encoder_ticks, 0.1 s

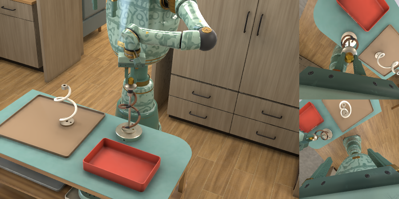R joints 123 10 -90 108 -91 103 -115, 285 24 518, 0 0 -100, 0 -100 0, 110. L joints 69 62 -77 122 112 -109 138, 364 273 296, 0 0 -100, 70 -72 0, 25. Torso joints 512. Base. Camera 1405 1222 1108, -66 -53 -54, -66 75 6
3447,2158,1020,3282,1013,3218,742,110,2833,2755,1171,3436,3326,813,3613,25,512,0,0,2048

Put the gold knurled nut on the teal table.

3446,2159,1020,3283,1013,3217,743,110,2841,2756,1168,3437,3334,810,3643,14,512,0,0,2048
